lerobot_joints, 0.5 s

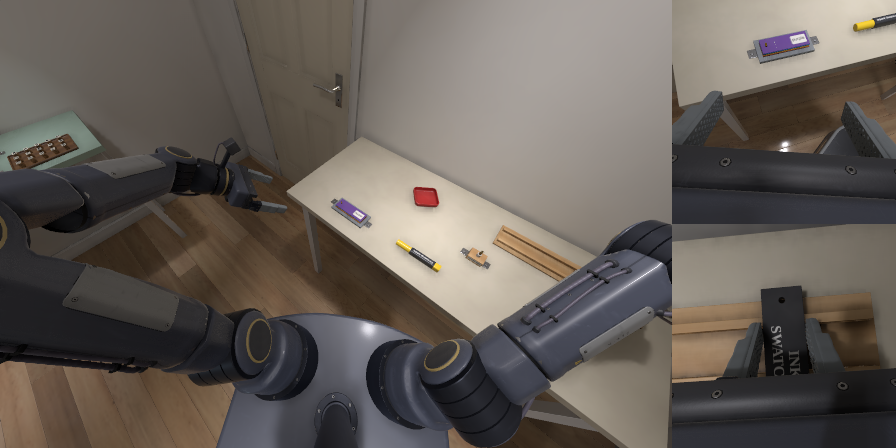R joints 41 48 -48 70 79 42 95, 377 -767 35, 50 -33 -80, -55 -84 0, 39. L joints 14 1 -8 115 37 53 79, 420 235 233, 43 -61 -67, -81 -58 1, 110. Torso joints 530. Base. Camera 43 9 683, 56 8 -83, 15 -99 0
{"right_j1.pos": 41.0, "right_j2.pos": 47.7, "right_j3.pos": -48.1, "right_j4.pos": 70.3, "right_j5.pos": 79.2, "right_j6.pos": 41.8, "right_j7.pos": 95.3, "right_grip.pos": 36, "left_j1.pos": 14.4, "left_j2.pos": 0.7, "left_j3.pos": -7.9, "left_j4.pos": 115.4, "left_j5.pos": 37.1, "left_j6.pos": 52.6, "left_j7.pos": 78.6, "left_grip.pos": 100, "t1.pos": 530.5, "forward.pos": 0.0, "left.pos": 0.0, "turn_left.pos": 0.0}

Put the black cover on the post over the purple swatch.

{"right_j1.pos": 28.2, "right_j2.pos": 37.0, "right_j3.pos": -51.9, "right_j4.pos": 84.0, "right_j5.pos": 74.5, "right_j6.pos": 40.6, "right_j7.pos": 92.6, "right_grip.pos": 32, "left_j1.pos": 14.4, "left_j2.pos": 0.8, "left_j3.pos": -8.0, "left_j4.pos": 115.5, "left_j5.pos": 37.2, "left_j6.pos": 52.5, "left_j7.pos": 78.4, "left_grip.pos": 100, "t1.pos": 531.4, "forward.pos": -0.1, "left.pos": 0.0, "turn_left.pos": 0.0}
